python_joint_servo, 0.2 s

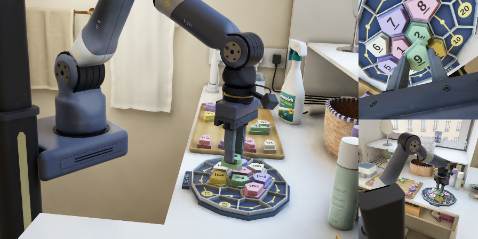R joints 86 42 73 0 64 -4, 94 -514 78, 0 0 -100, -99 -13 0, 32. Torso joints 480. Base. Camera -629 -1000 414, 71 64 -29, 68 -74 4
arm.servo_j([1.505, 0.741, 1.278, 0.000, 1.120, -0.067])
arm.gripper.move(0.032)
torso.move(0.480)
base.move(0.000, 0.000, 0.000)

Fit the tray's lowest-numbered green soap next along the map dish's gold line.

arm.servo_j([1.577, 0.816, 1.165, 0.001, 1.158, -0.253])
arm.gripper.move(0.027)
